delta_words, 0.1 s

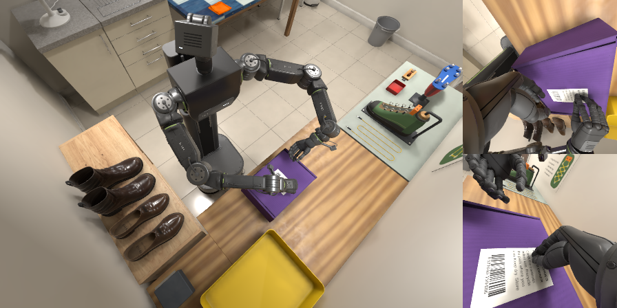R 286 959 298, 10 98 19, 99 -10 1, 0, tips 13 35 104, 18 43 106, 3 40 104, -11 41 101, -24 44 92. L 321 895 402, -62 22 -75, 28 -83 -48, 21, tips 13 -23 104, 18 -56 105, 3 -56 105, -10 -55 102, -23 -57 92. Base. Camera 1086, 1 90 43, 100 -2 0

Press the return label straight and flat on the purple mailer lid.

R left 9 down 3 away 10 tipaway 0t501505499i499497499m500501500r500501501 L right 0 open 1t500500500i500500500m500500500r500500500l500500500 B500500500
